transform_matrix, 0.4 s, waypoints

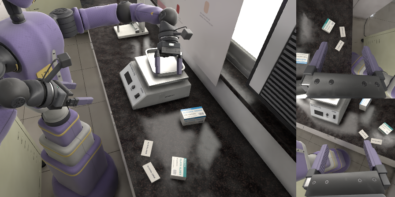R 305 -82 410, 19 78 -59, 96 -28 -7, 68. L 479 154 385, 32 -65 -69, -73 -63 25, 68. Camera 664 -377 819, -31 63 -71, 90 44 0
right matrix: 0.220 0.957 0.187 0.305 0.554 -0.280 0.784 -0.082 0.803 -0.069 -0.593 0.410; gripper: 0.068
left matrix: 0.601 -0.731 0.324 0.479 -0.423 -0.634 -0.647 0.154 0.679 0.251 -0.690 0.385; gripper: 0.068

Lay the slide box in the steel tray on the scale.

right matrix: 0.219 0.958 0.186 0.305 0.553 -0.279 0.785 -0.083 0.804 -0.069 -0.591 0.410
left matrix: 0.384 -0.889 0.248 0.522 -0.726 -0.457 -0.514 0.083 0.571 0.017 -0.821 0.374
